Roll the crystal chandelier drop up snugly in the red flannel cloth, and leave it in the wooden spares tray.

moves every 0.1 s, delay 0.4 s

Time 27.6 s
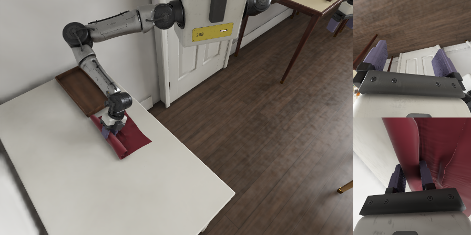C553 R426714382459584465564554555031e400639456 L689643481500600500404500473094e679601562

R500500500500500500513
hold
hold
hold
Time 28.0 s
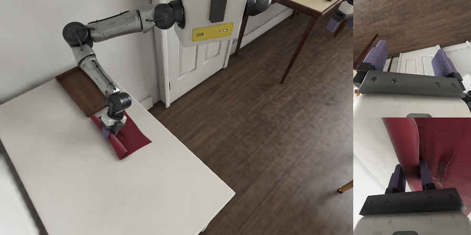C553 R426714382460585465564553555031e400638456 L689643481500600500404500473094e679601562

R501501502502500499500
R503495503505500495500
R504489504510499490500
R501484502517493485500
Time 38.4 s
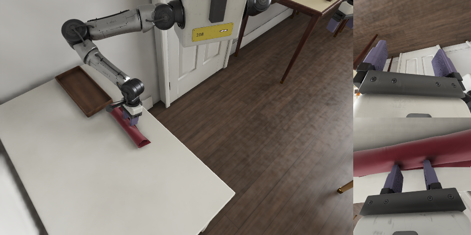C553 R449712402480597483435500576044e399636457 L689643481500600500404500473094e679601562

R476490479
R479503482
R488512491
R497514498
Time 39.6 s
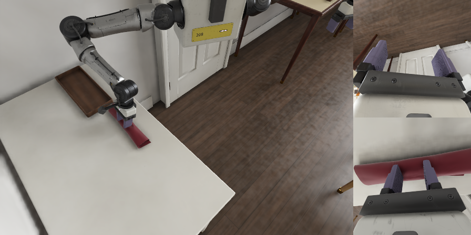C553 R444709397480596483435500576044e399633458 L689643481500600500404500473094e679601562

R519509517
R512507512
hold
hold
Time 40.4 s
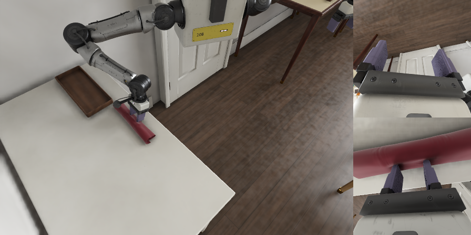C553 R456713408480596483435500576044e400639456 L689643481500600500404500473094e679601562

R499480499500507499500
R497484498500519496500
R495493497499532494500
R495498496499538493500
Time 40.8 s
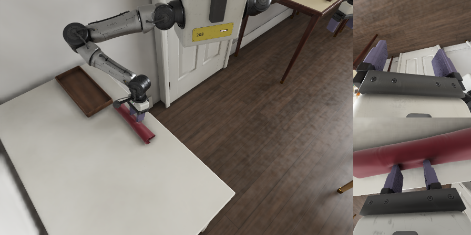C553 R456712408480597483436500577044e400639456 L689643481500600500404500473094e679601562

R495499496500540493500
R495499496500540492500
R495499496499540492500
R495499495499540493500
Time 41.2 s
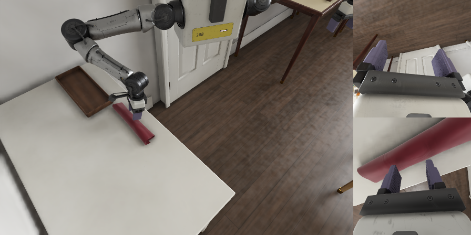C553 R454706406482598489466504594057e399635456 L689643481500600500404500473094e679601562

R495499495499540493500
R495499495499540493500
R495499496500537493500
R497500497500523495500
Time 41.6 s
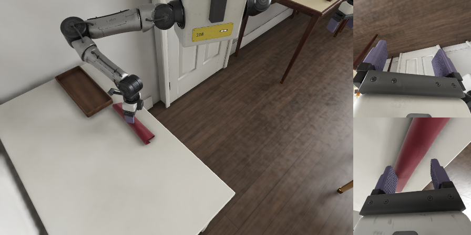C553 R452706404491600498534505594070e399633457 L689643481500600500404500473094e679601562

R499500499
hold
hold
R501513501500499501500
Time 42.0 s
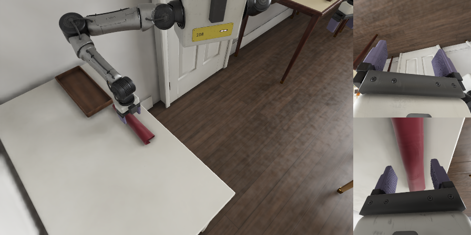C553 R450705403499600500574500567070e399630458 L689643481500600500404500473094e679601562

R501526501500498501500
R502528501500498500500
R501521500
R499511500
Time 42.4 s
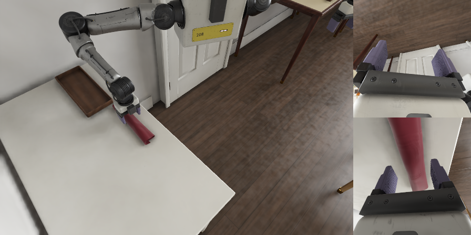C553 R450707403500600500576500565070e399631458 L689643481500600500404500473094e679601562

hold
R500500500
hold
R500500500500500500460
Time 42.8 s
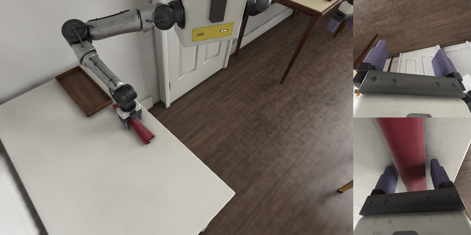C553 R450717403500600500575500567070e399636457 L689643481500600500404500473094e679601562

R500500500500500500460
R500500500500500500460
hold
R500500500500500500460
R500500500500500500460
R500500500500500500490
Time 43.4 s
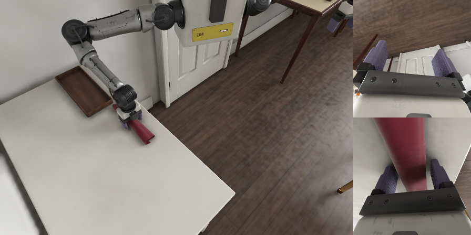C553 R450717403500600500575500566070e399636457 L689643481500600500404500473094e679601562

R500500500500500500490
R500497500500500500490
R500483500500500500490
R500467500
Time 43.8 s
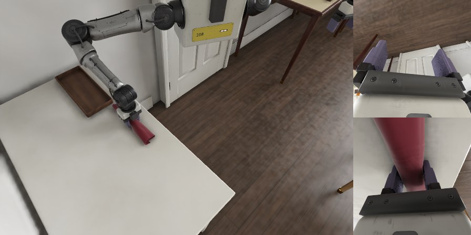C553 R450717403500600500575500567037e399636457 L689643481500600500404500473094e679601562

R498461502
R494464505500500500490
R486475512500500500473e498467517
R488489511
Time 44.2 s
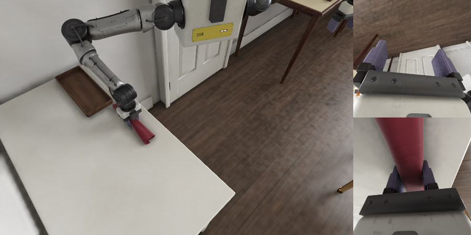C553 R450714403500600500575500566036e399634457 L689643481500600500404500473094e679601562

R495498505
hold
hold
hold
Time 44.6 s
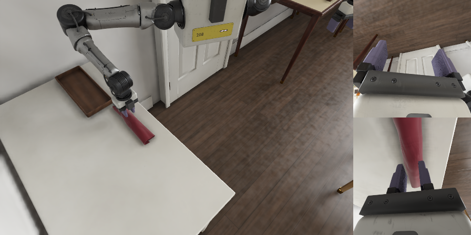C553 R447699405499600500575501567027e398621463 L689643481500600500404500473094e679601562

R502505498500500500540
R505510495500500500540
R507512494500501500540
R507512494500501500540
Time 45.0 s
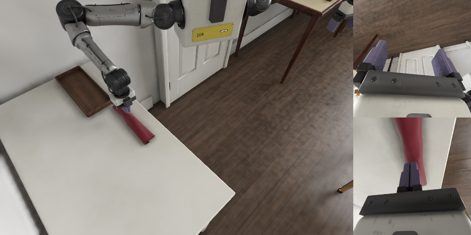C553 R446699407499600500575501567000e398619464 L689643481500600500404500473094e679601562

R506512494500500500540
R506511495
R504507497
hold
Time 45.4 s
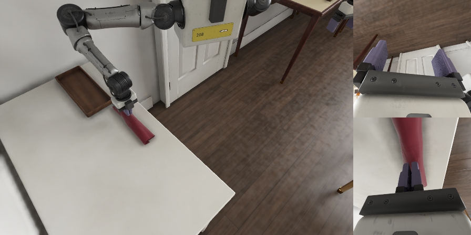C553 R448703405500600500575500566013e398626461 L689643481500600500404500473094e679601562

hold
hold
R500510500500500500497
R500520500
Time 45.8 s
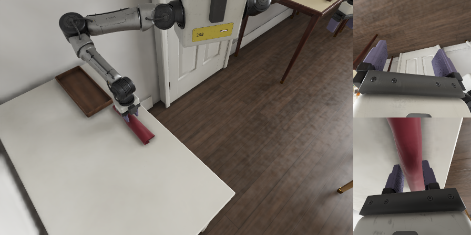C553 R450706403500600500575500566044e398630459 L689643481500600500404500473094e679601562

R501521500
R500516500
R499512500
R500509500
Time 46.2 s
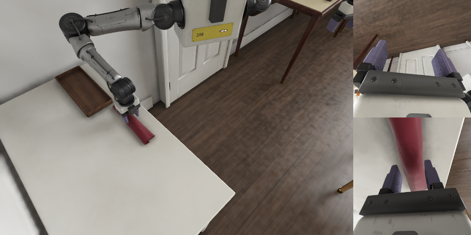C553 R450708403500600500575501566048e399631458 L689643481500600500404500473094e679601562

R501506500
hold
hold
hold
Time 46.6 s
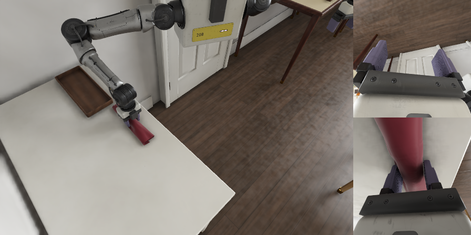C553 R450716403500600500575500566045e399636457 L689643481500600500404500473094e679601562

hold
R500500500500500500460
R500500500500500500460
R500500500500500500460
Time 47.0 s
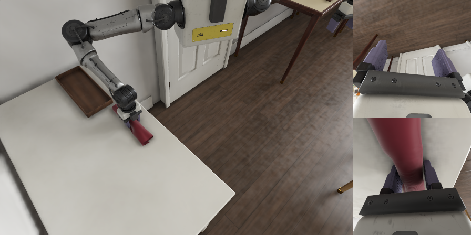C553 R450717403500600500575501566045e399636457 L689643481500600500404500473094e679601562

hold
R500500501501500499490
R500500501501500499490
R500491500500500500490
R500474500
R499462501
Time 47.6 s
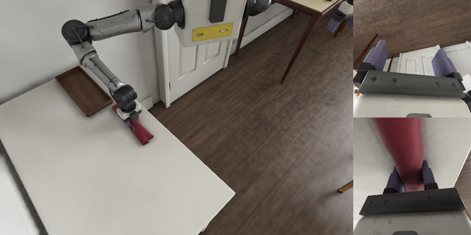C553 R450717403499600500575501566036e399636457 L689643481500600500404500473094e679601562

R496459502
R489466509
R479478518
R471488527
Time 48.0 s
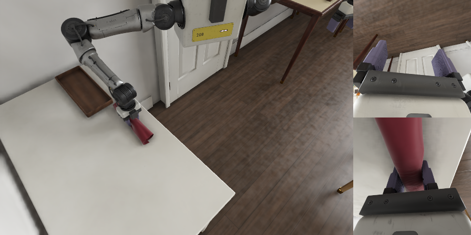C553 R450712403500600500575500566036e399633458 L689643481500600500404500473094e679601562

R465493532
R463495533
R463495533e508464531
R463495533
